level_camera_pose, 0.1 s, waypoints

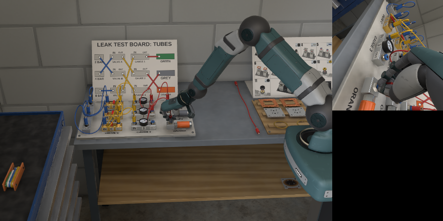R 25 932 1475, 7 93 37, -97 -3 25, 0, tips 15 41 123, 23 49 123, 5 61 126. Base. Camera 1797, 0 52 86, 100 0 0
R506733619507593537403497525000t500500500i500500500m500500500 B500500500

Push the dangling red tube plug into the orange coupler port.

R506733619507593537403498524010t499493500i502507501m500505500
